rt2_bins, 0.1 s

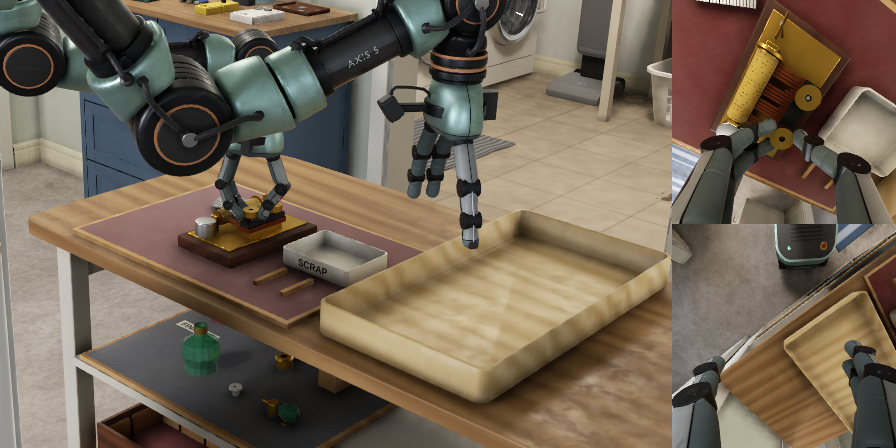R 563 -183 257, 0 1 -100, 0 100 1, 126, tips 0 -75 146, 12 74 147, -12 74 147. L 448 300 80, -1 0 -100, 87 -49 -1, 17, tips 0 17 145, 12 -16 146, -12 -17 147. Base. Camera 124 -1253 693, 26 89 -37, 96 -27 4

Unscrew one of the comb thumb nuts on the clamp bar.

0 128 128 128 128 128 128 0 128 128 128 128 128 128 128 128 128 128 128 129 130 128 135 251 128 128 127 128 128 128 128 128 128 128 128 128
